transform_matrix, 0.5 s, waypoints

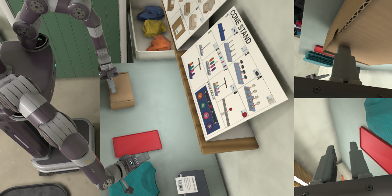R 542 -415 133, 81 39 -44, -45 -5 -89, 26. L 423 8 80, 18 -68 -71, 94 32 -7, 0. Base. Camera 441 -700 1075, 14 53 -83, 99 -15 7
right matrix: 0.374 -0.455 0.808 0.542 -0.917 -0.053 0.395 -0.415 -0.137 -0.889 -0.437 0.133; gripper: 0.026
left matrix: -0.278 0.944 0.179 0.423 0.654 0.322 -0.685 0.008 -0.704 -0.073 -0.706 0.080; gripper: 0.000
base: 0.000 0.000 0.000

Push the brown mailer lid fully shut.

right matrix: 0.086 -0.496 0.864 0.597 -0.996 -0.011 0.093 -0.511 -0.036 -0.868 -0.495 0.120
left matrix: -0.281 0.943 0.176 0.423 0.656 0.323 -0.683 0.008 -0.701 -0.076 -0.709 0.079
